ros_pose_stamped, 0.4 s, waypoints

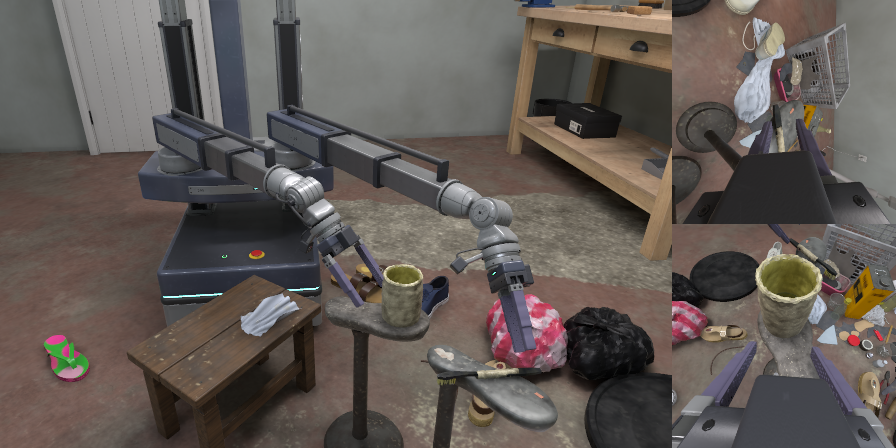R 688 324 437, 45 51 -73, 75 -66 0, 80. L 889 560 446, 72 6 -69, 69 -1 72, 34. Camera 1506 190 1000, -89 7 -44, 9 100 -1
right_pose: {position: {x: 0.6876, y: 0.3244, z: 0.4370}, orientation: {x: -0.848, y: -0.383, z: -0.333, w: 0.151}}
right_gripper: {position: 0.0800}
left_pose: {position: {x: 0.8887, y: 0.5601, z: 0.4461}, orientation: {x: 0.646, y: 0.655, z: 0.297, w: 0.256}}
left_gripper: {position: 0.0342}

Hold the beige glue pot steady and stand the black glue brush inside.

right_pose: {position: {x: 0.6989, y: 0.3384, z: 0.4370}, orientation: {x: -0.849, y: -0.383, z: -0.332, w: 0.150}}
left_pose: {position: {x: 0.8950, y: 0.5635, z: 0.4361}, orientation: {x: 0.653, y: 0.664, z: 0.275, w: 0.240}}
